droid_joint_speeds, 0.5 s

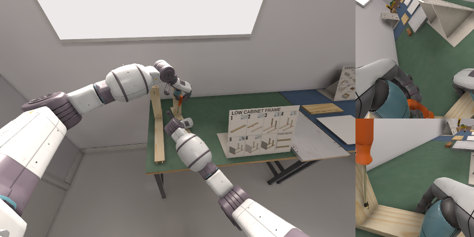R joints 34 5 -39 86 -26 -84 116, 752 -13 820, 50 21 -84, 38 -93 -1, 34, tips 22 21 153, 22 94 154, 9 55 79. L joints 81 31 -76 88 -111 54 153, 795 7 1037, 34 15 -93, -25 97 6, 15, tips 22 -41 152, 34 -75 155, 9 -77 154. Torso joints 556. Base. Head 2 46. Camera 125 3 1538, 70 3 -72, 4 -100 0

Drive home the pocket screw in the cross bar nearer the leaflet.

[0.00, 0.00, 0.00, 0.00, 0.00, 0.00, 0.00, 0.84, 0.000, 0.000, 0.000, 0.000, 0.000, 0.000, 0.000, 0.000, 0.000, -0.04, 0.03, 0.02, 0.01, 0.01, -0.08, -0.05, 1.00, 0.000, 0.000, 0.000, 0.000, 0.000, 0.000, 0.000, 0.000, 0.000, 0.000, 0.000, 0.000, 0.000, 0.00, 0.00]
